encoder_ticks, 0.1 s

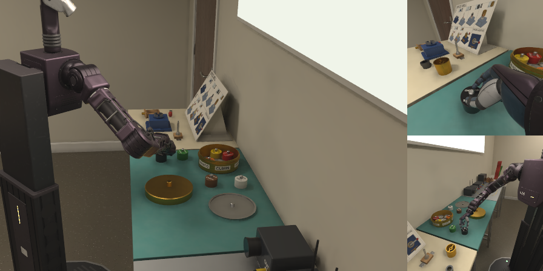R joints -1 57 -32 105 50 -19 54, 429 -199 48, 12 66 -74, 98 -18 0, 12, tips 13 22 105, 13 57 105, 5 36 62, -9 34 55, -18 33 50. Torso joints 819. Base. Camera -813 -1425 883, 72 57 -40, 64 -77 5
2039,2696,1687,3240,2612,1832,2666,12,13,22,105,13,57,105,5,36,62,-9,34,55,-18,33,50,819,0,0,2048

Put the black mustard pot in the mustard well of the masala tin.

2039,2696,1688,3240,2612,1831,2666,5,13,27,105,13,51,105,5,37,62,-9,34,55,-18,33,50,820,0,0,2048
